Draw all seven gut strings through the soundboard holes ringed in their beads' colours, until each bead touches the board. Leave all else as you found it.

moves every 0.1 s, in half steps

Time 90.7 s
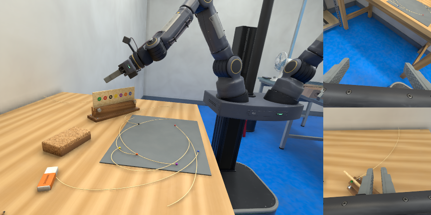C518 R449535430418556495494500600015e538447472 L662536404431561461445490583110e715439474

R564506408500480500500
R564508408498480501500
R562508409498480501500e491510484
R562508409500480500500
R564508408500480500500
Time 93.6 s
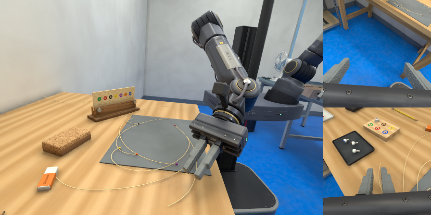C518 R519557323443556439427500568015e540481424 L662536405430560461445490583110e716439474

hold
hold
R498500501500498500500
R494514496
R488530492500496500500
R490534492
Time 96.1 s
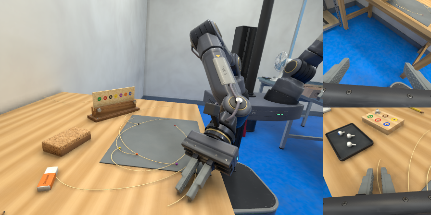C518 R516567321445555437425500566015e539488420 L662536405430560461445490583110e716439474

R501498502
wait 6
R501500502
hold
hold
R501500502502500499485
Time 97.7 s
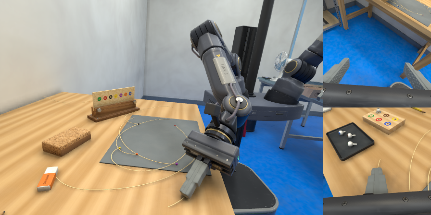C518 R516567321445556437425500566000e539488420 L662536405430560461445490583110e716439474

R497486503
R498462505
R495442513500504500500
R484436529500512500500
R470448551500522500500
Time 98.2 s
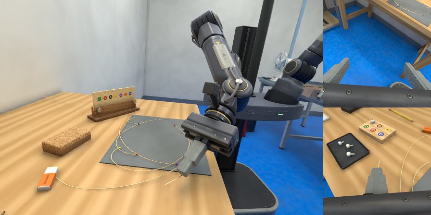C518 R514555325442556441429500570000e539480424 L662536405430560461445490583110e716439474

R458472572500532500500e492470526
R449488582500536500500e488480523
R448492585500538500500e489482520
R451492586500538500500
R449492587500538500500
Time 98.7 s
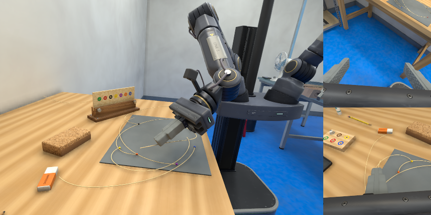C518 R500552348425556464456500590000e537473431 L662536404430560461445490583110e716439474

R449490587500540500500
R451492586500538500500
R450492584500538500500e487492521
R449492587502538499500e485496520
R451492586502538499500
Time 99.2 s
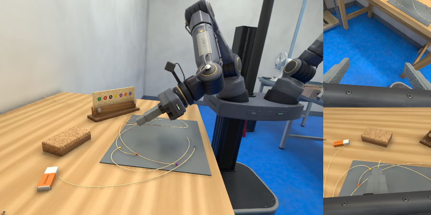C518 R486550371418557492491500600000e534469437 L662536405430560461445490583110e716439474

R452492583500538500500
R449490587500538500500
R453490585500536500500
R452492588500538500500
R452492583499538498500e480504520
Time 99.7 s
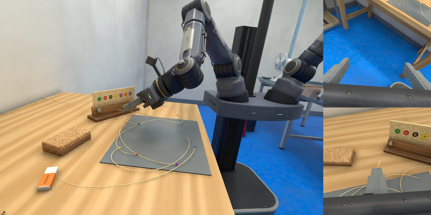C518 R473549394421557521526500597000e532467442 L662536404430560461445490583110e716439474

R450492584500536500500
R449492582500532500500
R455492571500526500500
R461496550500514500500
R474498529
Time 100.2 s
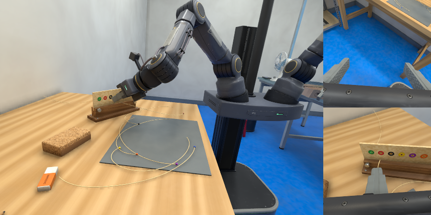C518 R460548412428557539547500588000e527467447 L662536405431560461445490583110e716439474

R489498514
hold
hold
hold
hold
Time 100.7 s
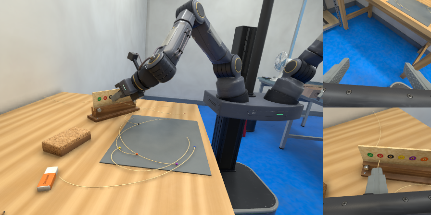C518 R460548412427557538547500588000e527467448 L662536404431561461445490583110e716439474

hold
R497494503
R494490507
R494492507
R496496506
R496498506
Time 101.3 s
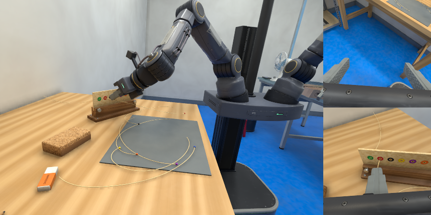C518 R458547413427557538547500588000e527467449 L662536405431561461445490583110e716439474

R495498509
R495500509
R496500506
hold
hold
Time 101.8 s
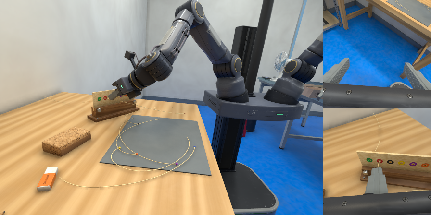C518 R457547415427557538547500588000e527467449 L662536404431561461445490583110e716439474

hold
R493500510
R486502517
R482502519
R485500515
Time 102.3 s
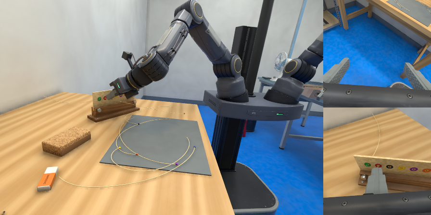C518 R454548417428557538547500588000e526467450 L662536405431561461445490583110e716439474

R493500510
hold
R501498502
hold
R501498502500500500520
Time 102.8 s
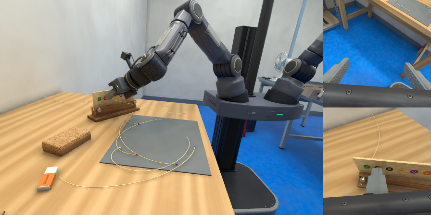C518 R453548418427557538547500588000e526467451 L662536404431561461445490583110e716439474

hold
hold
hold
hold
hold
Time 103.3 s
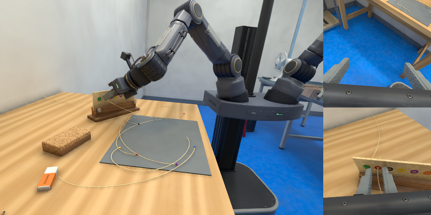C518 R453548418428557538547500588020e526467450 L662536404431561461445490583110e716439474

R503496501
R506490499494500496500
R509484496490502493500
R508478499487502491500
R506476499485502487500e501482530
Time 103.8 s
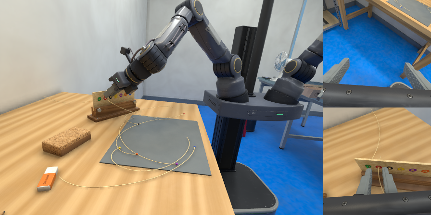C518 R454545417431564535548504588020e527464453 L662536404431561461445490583110e716439474

R503472503482502484500
R499470503477504482500
R498472505476504480500
R494474507475504478500
R489484514475502478500
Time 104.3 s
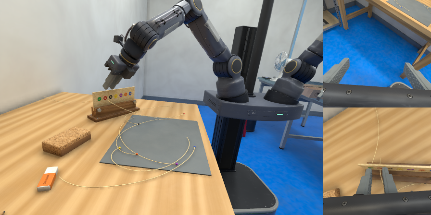C518 R453538418446581521552514584020e527459463 L662536404430560461445490583110e715439474

R480494520472502477500
R477500521472504477500
R478502519473504479500
R480504518473504479500
R481510517476504480500
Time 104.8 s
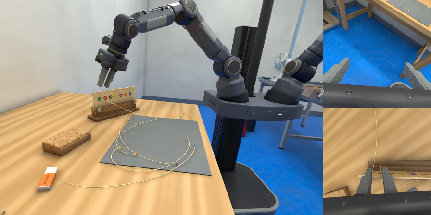C518 R447539423464593500559523577020e524460473 L662536404430560461445490583110e716439474

R488524512480502485500
R497536508484502490500
R502542504490500492500
R503538501493500494500
R503532501
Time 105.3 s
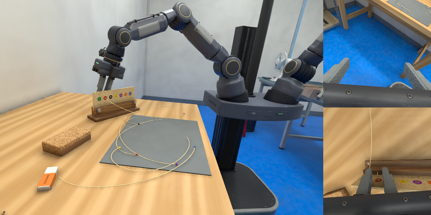C518 R446549424472596489562526574020e519465477 L662536404431561461445490583110e716439474

R503522503
R503510501
hold
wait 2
R502498504500500500480
hold
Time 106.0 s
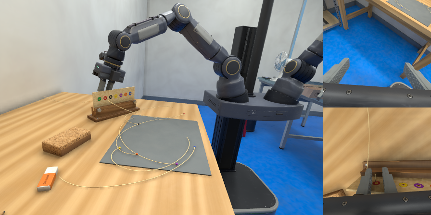C518 R446552424472596490562526574020e518466477 L662536404431561461445490583110e716439474

hold
hold
hold
hold
R494494511501498502500
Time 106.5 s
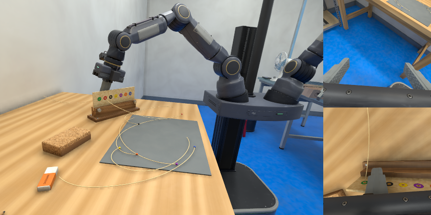C518 R446552424472596489562526574000e518466477 L662536404431561461445490583110e716439474

R475490527505496506500
R461486544509492511500
R455486555511488515500e496500520
R455484562513486518500e501496522
R459486565516484521500e506490519
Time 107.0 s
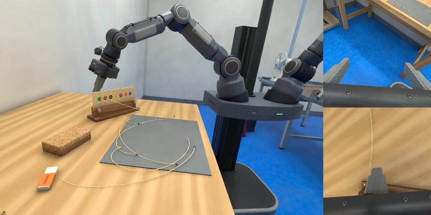C518 R435549437461592496551525582000e517466480 L662536405431561461445490583110e716439474

R463488565517484523500
R463488565517484523500
R465488564516484521500
R465488564516484521500
R464490567517486523500
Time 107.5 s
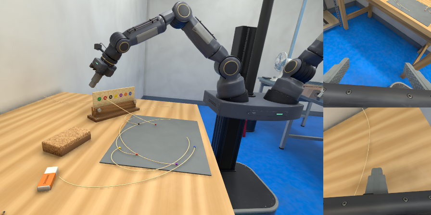C518 R424546455443582503532520593000e520462484 L662536405431561461445490583110e716439474

R459492571517484523500
R455494575516484521500
R451496581516484521500
R451498581516486521500
R450500579513488520500
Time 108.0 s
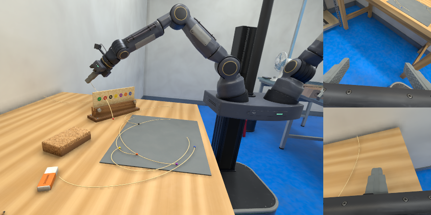C518 R411546475427569505516509598000e519464488 L662536405431561461445490583110e716439474

R447502581513488518500
R448504580512488517500
R457502570511488515500
R467502554509492511500
R477500537506496508500
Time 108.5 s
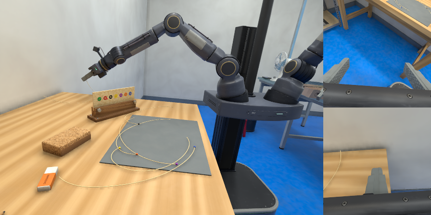C518 R399548494419558504505500600000e514472496 L662536405431560461445490583110e716439474

R490498516502498505500
hold
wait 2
R503498501
R502498504
R497498508
